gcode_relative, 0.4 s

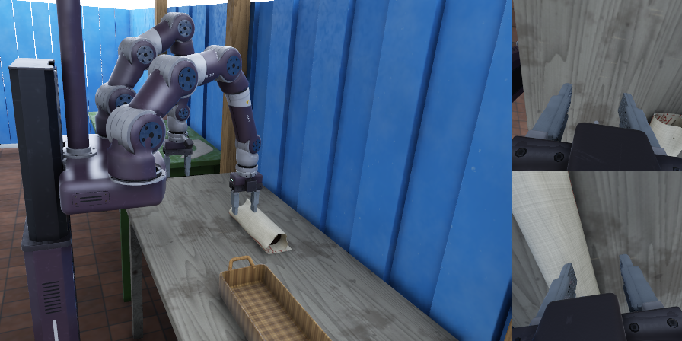R 423 -8 100, 1 1 -100, -100 -2 -1, 56. L 266 256 146, 0 0 -100, 100 1 0, 60. Base. Camera -75 -1128 653, 40 86 -32, 91 -40 7

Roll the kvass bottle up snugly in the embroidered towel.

T1 G91 G1 X-10.1 Y-0.1 Z-13.3
